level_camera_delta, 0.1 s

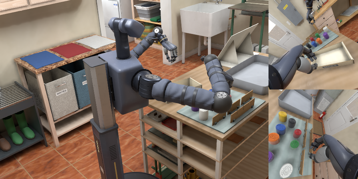R 425 778 1442, -8 100 2, 94 6 33, 13, tips 15 33 124, 24 61 125, 6 61 126, -10 40 66, -21 39 60. L 189 751 1879, 9 99 -11, -65 14 74, 12, tips 15 -34 124, 23 -60 125, 6 -61 125, -10 -40 66, -22 -39 59. Base. Camera 973, -4 45 89, 100 9 0

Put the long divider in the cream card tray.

R516501500499519501501t500500500i500500500m500500499r500500500l500500500 L500500500500500500501t500501500i500500500m500500500r500500500l500500500 B500500500
